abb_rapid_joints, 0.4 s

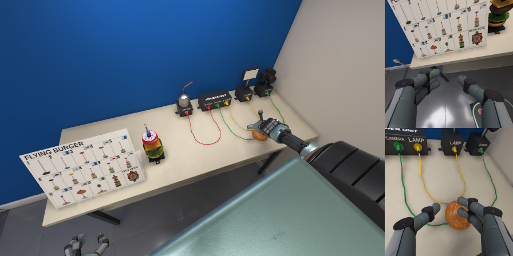R joints -15 49 78 13 -35 127, 441 -657 974, 52 -45 -73, -42 -87 24, 31, tips 0 -25 145, 12 24 147, -12 24 146. L joints -51 2 135 0 -37 69, 320 239 1047, 73 0 -69, -26 -93 -27, 32, tips 0 25 146, 12 -24 147, -12 -24 147. Torso joints 945. Base. Head -30 52. Camera 116 -39 1700, 53 -31 -79, -50 -87 0
T_ROB_R: MoveAbsJ [-15.3,49.1,78.3,13.3,-34.8,126.8], vmax, fine, tool0;
T_ROB_R: g_MoveTo 31.5;
T_ROB_R: Set_thumb [0.0,-24.8,145.5];
T_ROB_R: Set_index [11.5,23.7,146.6];
T_ROB_R: Set_middle [-11.5,23.8,146.4];
T_ROB_L: MoveAbsJ [-51.2,1.6,135.2,0.1,-37.1,69.5], vmax, fine, tool0;
T_ROB_L: g_MoveTo 31.7;
T_ROB_L: Set_thumb [0.0,24.8,145.7];
T_ROB_L: Set_index [11.5,-24.1,146.5];
T_ROB_L: Set_middle [-11.5,-24.1,146.5];
Set_torso [945.0];
Set_base [0.0,0.0,0.0];
Set_head [-30.0,52.0];

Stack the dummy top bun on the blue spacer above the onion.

T_ROB_R: MoveAbsJ [-8.5,45.3,67.3,5.3,-37.5,136.2], vmax, fine, tool0;
T_ROB_R: g_MoveTo 31.3;
T_ROB_R: Set_thumb [0.0,-24.5,145.4];
T_ROB_R: Set_index [11.5,23.1,146.6];
T_ROB_R: Set_middle [-11.5,24.5,146.4];
T_ROB_L: MoveAbsJ [-51.3,1.7,135.1,0.1,-37.1,69.6], vmax, fine, tool0;
T_ROB_L: g_MoveTo 32.1;
T_ROB_L: Set_thumb [0.0,24.9,145.7];
T_ROB_L: Set_index [11.5,-24.6,146.5];
T_ROB_L: Set_middle [-11.5,-24.6,146.5];
Set_base [0.1,0.0,0.0];
